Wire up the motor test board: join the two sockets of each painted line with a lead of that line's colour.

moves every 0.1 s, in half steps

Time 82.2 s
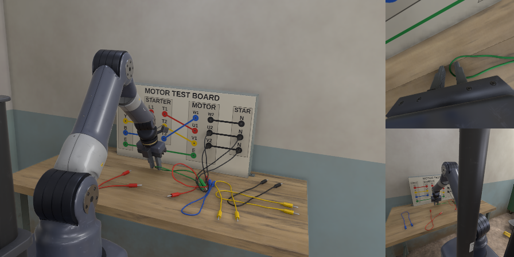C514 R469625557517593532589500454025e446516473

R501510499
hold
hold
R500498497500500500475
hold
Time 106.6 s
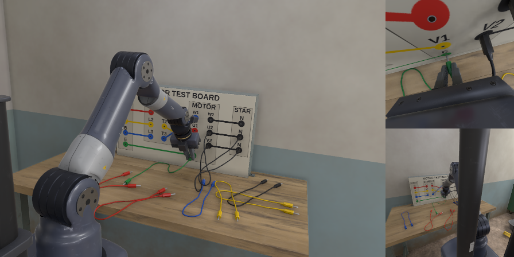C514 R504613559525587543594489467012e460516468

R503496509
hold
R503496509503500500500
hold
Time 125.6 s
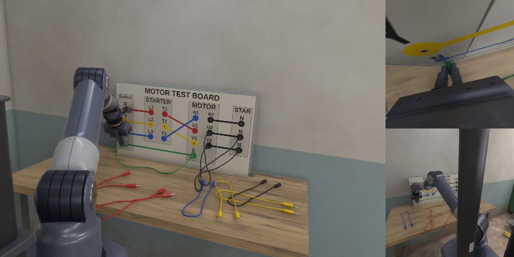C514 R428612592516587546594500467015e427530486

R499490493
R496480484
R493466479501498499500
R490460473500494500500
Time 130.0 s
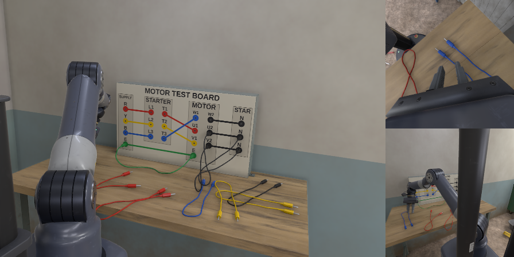C514 R390607538468586461424500565028e423526482

R490500473500462500500
R490500476500462500500
R490502476500462500500
R490502476500462500500
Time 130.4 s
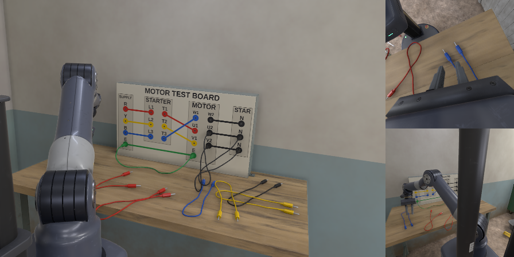C514 R388607533480586454409501540028e418527483

R492500477500464500500
R492500480500468500500
R493500484500476500500
R497500489500484500500
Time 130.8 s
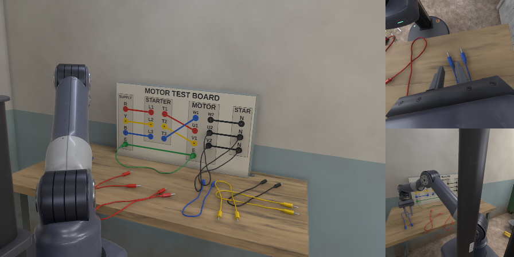C514 R386608529491586450402500518028e414528482

hold
hold
hold
R499510490500498500500
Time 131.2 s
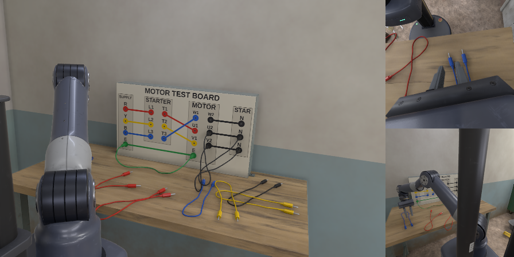C514 R386608528493586450401500514028e413528482

R499526482
R499544476500496500500
R499556473501494501500
R500556480
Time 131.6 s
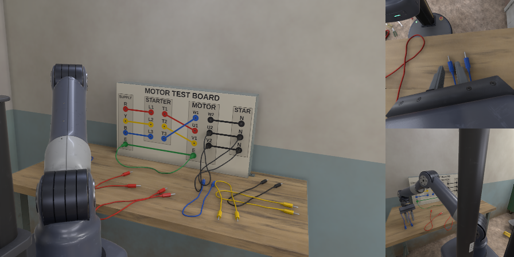C514 R385618523495586449401500511028e412528482

R500546489
R501530496
R500518497
R501508499
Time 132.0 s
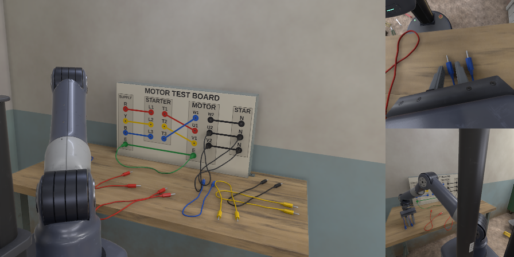C514 R385625523495586450401500510028e411530483

hold
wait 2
R501498499501500499472
hold
hold
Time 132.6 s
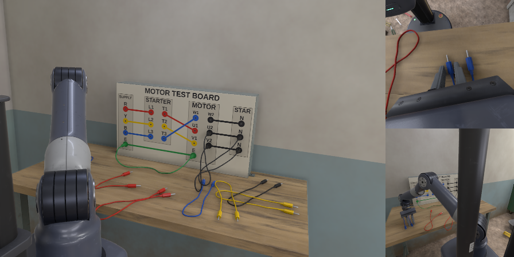C514 R385625523495586450401501511018e411530483

hold
hold
hold
R500494497
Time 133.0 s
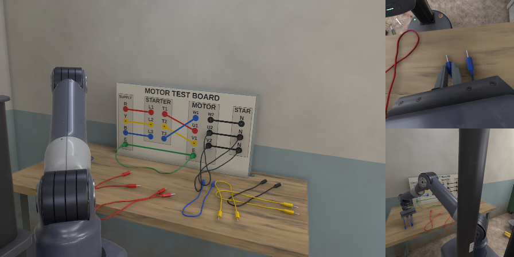C514 R385625523495586450401501511012e411530483

R500484497
R501468499
R503454500500504500500
R508452503499510501500
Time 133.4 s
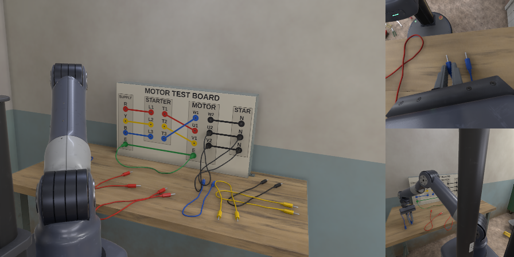C514 R385618523494587450401501513012e412527481

R514460506499520501500
R520468512500530500500
R521476513500534500500
R524480513500538500500
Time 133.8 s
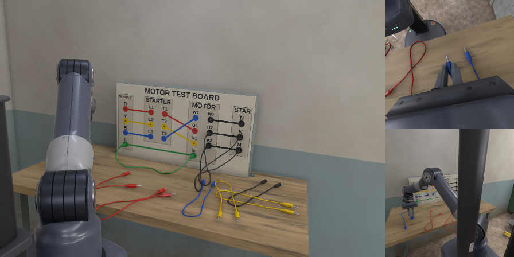C514 R390611526483586452406500535012e417524480

R525482514500538500500
R524482516500538500500
R524480516500538500500
R527480516500538500500
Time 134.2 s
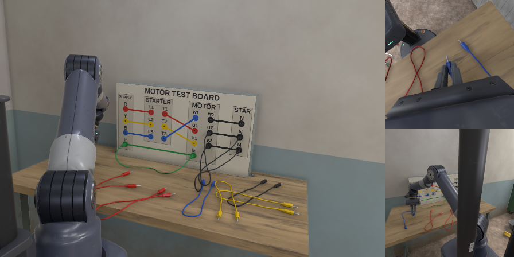C514 R395608529470586459420501560012e423521478

R527482516500538500500
R525482517500538500500
R525482517500538500500
R527482516500538500500
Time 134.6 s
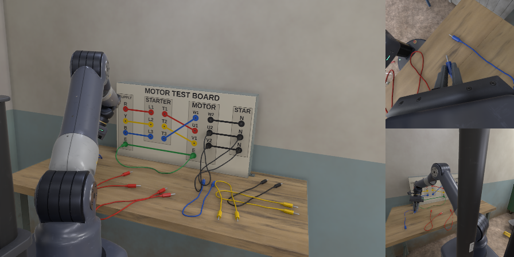C514 R400604534460586470441501581012e429518475

R527482516500538500500
R525482517501538501500
R527482519503538500500
R528484517500538500500
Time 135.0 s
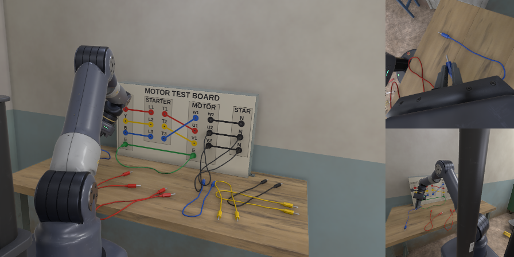C514 R406601538453586483467500594012e434514472

R528484517500536500500
R528486517500538500500
R528484517500538500500
R528484517500538500500
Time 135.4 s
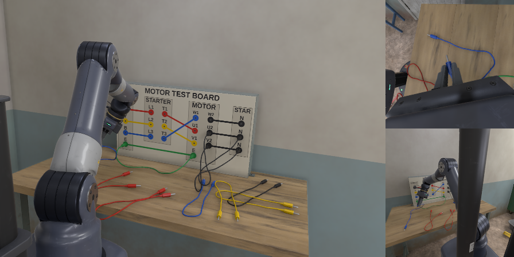C514 R412598542450586497496501600012e437511468

R528484517500538500500
R528486517501538499500
R530486519501538499500
R530486519500538500500
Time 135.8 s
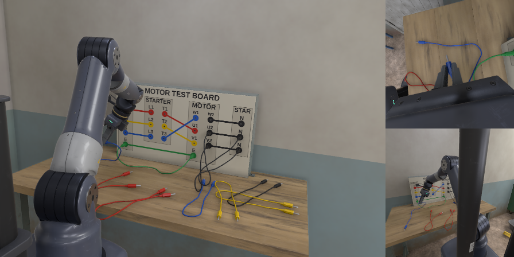C514 R418595547451587512525501597012e439508464

R531486517500538500500
R531486517500538500500
R531486517500538500500
R530488516500536500500
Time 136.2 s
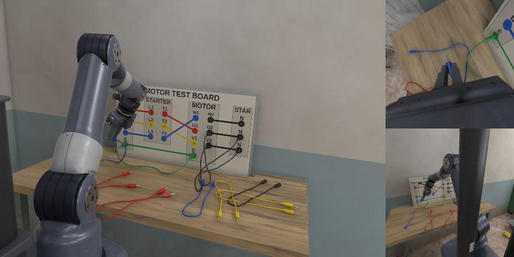C514 R425592551457587525551501586012e440506460

R531488517501538499500
R531488517501538499500
R531488517501538501500
R532488516501538501500
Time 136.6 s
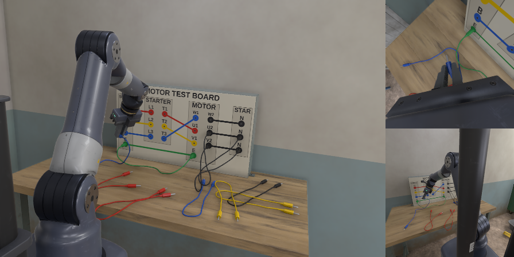C514 R431590555466586537574501567012e440505457

R534490517500538500500
R532490516500538500500
R534490517501538499500
R532490516501538499500
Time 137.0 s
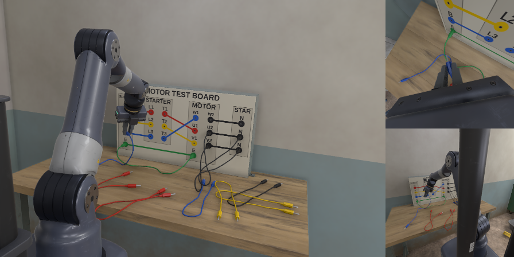C514 R439588559478586545590500544012e440504455

R532490516500538500500
R534490514500538500500
R534492514500538500500
R534494514500540500500
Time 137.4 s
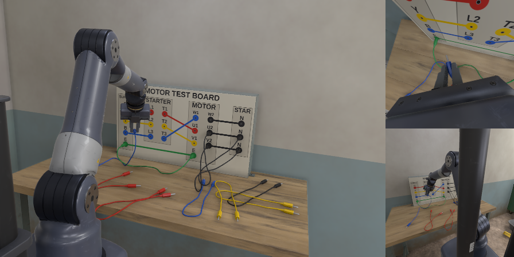C514 R446587562492587549599500516012e440504455

R532494513500540500500
R532494513500538500500
R535494513501538499500
R534496512501538499500
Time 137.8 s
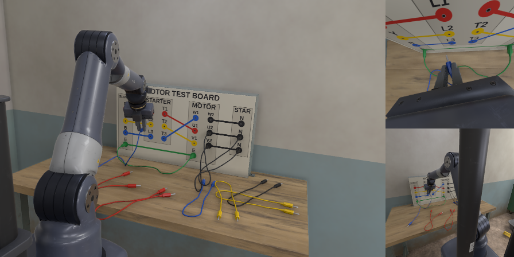C514 R453586566507586550599500487012e440505457

R531494512500536500500
R525496509500530500500
R518498504500520500500
R510498502500512500500
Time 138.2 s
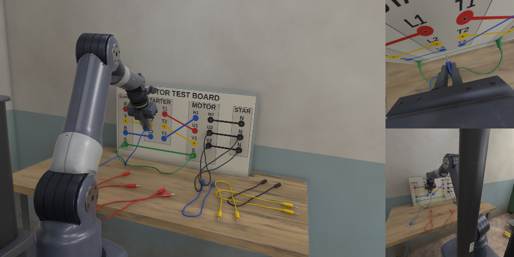C514 R458586568516586548595500468012e439506460

hold
hold
hold
R497510503
R493526507
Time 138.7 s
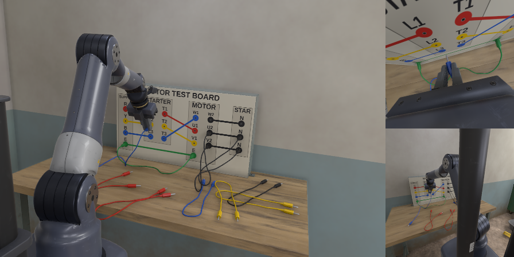C514 R458586568517586547594500467012e439507461

R489544514
R488554520
R493544524
R498526524
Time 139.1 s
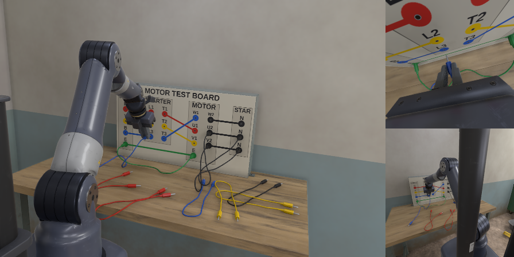C514 R456597573517587547594499467012e439511468

R504512521
R507502518
R507498513
R504498507
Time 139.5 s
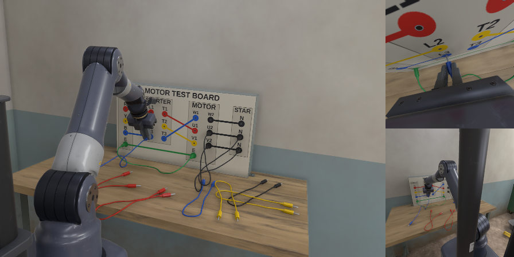C514 R456599577517587547594500467012e440514472

R503496503
hold
hold
R506498514503500500500
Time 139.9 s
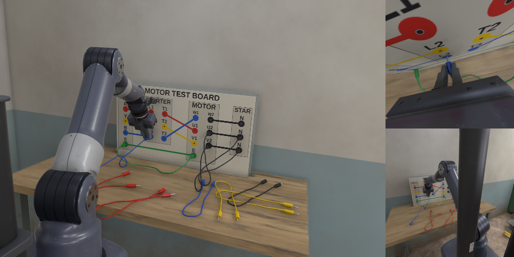C514 R457598578517587547594500467012e440515472

R511500528
R512500533504500499500
R512500533506500497500
R511500528
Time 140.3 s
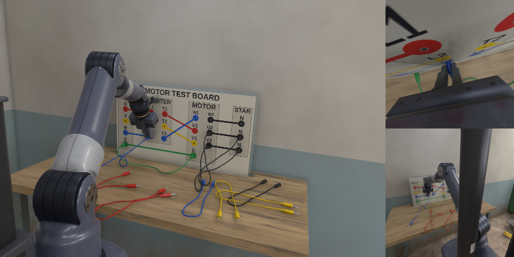C514 R458598581517587546594499466012e440518475

R510500527507498499500
hold
R510500524
R506500514
